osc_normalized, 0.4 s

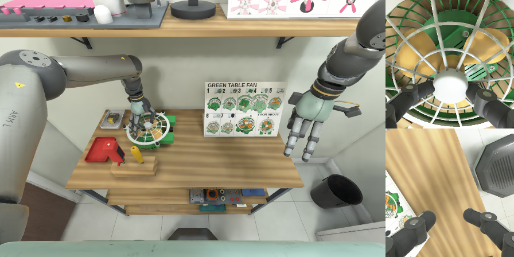R 432 -316 325, 0 1 -100, -94 33 0, 30, tips 0 -25 145, 23 102 129, 0 23 147, -23 102 129. L 639 234 122, -14 -7 -99, 71 -70 -5, 32, tips 0 26 144, 23 -81 144, 0 -24 146, -23 -81 144. Base. Head 0 50. Camera 133 -1 694, 64 0 -77, 0 -100 0

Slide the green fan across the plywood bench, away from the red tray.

[-0.001, 0.002, 0.001, 0.000, 0.000, 0.000, 0.52, 0.000, 0.000, 0.000, 0.000, 0.000, 0.000, 0.000, 0.000, 0.000, 0.000, 0.000, 0.000, -0.079, -0.215, 0.001, -0.003, -0.008, 0.184, 0.72, 0.000, 0.000, 0.000, 0.000, 0.000, 0.000, 0.000, 0.000, 0.000, 0.000, 0.000, 0.000, 0.000, 0.000, 0.000, 0.000, 0.000]
